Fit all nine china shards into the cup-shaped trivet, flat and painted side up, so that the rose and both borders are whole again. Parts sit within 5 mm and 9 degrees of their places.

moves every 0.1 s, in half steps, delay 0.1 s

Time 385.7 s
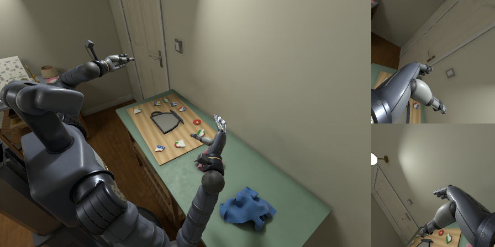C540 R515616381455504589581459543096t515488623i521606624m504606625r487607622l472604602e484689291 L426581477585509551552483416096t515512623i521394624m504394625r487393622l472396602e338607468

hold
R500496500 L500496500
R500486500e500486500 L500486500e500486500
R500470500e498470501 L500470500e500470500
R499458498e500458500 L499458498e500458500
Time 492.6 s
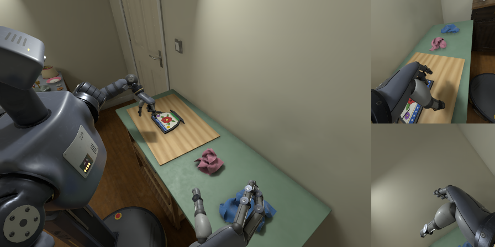C540 R516584295518504598590459485096t515488623i521606624m504606625r487607622l472604602e437656243 L440660458491594467404500527058t515503624i515403626m506456574r490460566l479461560e355632444

hold
hold
hold
hold
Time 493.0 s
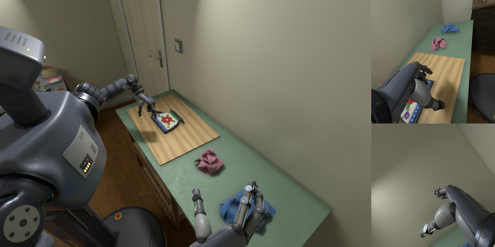C540 R516584295518504598590459485096t515488623i521606624m504606625r487607622l472604602e437656243 L440660458491594467404500527058t515503624i515403626m506456574r490460566l479461560e355632444

done
